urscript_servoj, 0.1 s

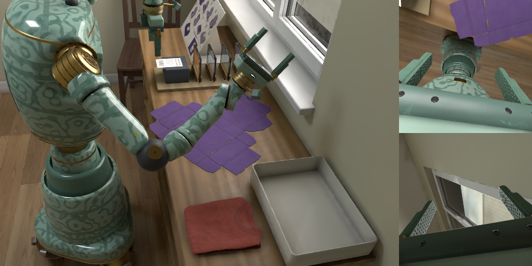R joints 49 44 -32 98 76 45 20, 640 -325 461, 65 1 76, 75 -17 -64, 110. L joints 143 15 -106 115 153 -86 113, 348 19 318, 0 0 -100, 0 -100 0, 110. Torso joints 275. Base. Camera 143 -1186 931, 24 73 -64, 96 -27 4
servoj([0.8634, 0.7637, -0.5655, 1.7072, 1.3222, 0.7840, 0.3470]) # right
rq_move(0) # right
servoj([2.4978, 0.2700, -1.8475, 2.0124, 2.6683, -1.5018, 1.9685]) # left
rq_move(0) # left
set_torso([0.275])
set_base([0.000, 0.000, 0.0000])

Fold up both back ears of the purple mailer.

servoj([0.9653, 0.7531, -0.6749, 1.6681, 1.4594, 0.4409, 0.3774]) # right
servoj([2.4952, 0.2702, -1.8484, 2.0131, 2.6659, -1.4998, 1.9681]) # left
set_base([0.000, 0.000, 0.0003])
